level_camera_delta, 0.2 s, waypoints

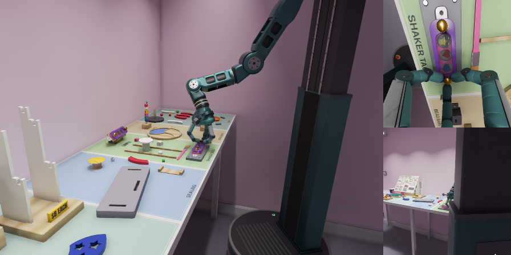R 57 399 1062, -1 100 0, -62 -1 78, 18, tips 0 -18 137, 15 9 137, -15 9 137. Base. Camera 428, 1 30 95, 100 -3 0

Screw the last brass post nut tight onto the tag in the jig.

R500500500501443499500t500500499i499500500m500500500 B500500500
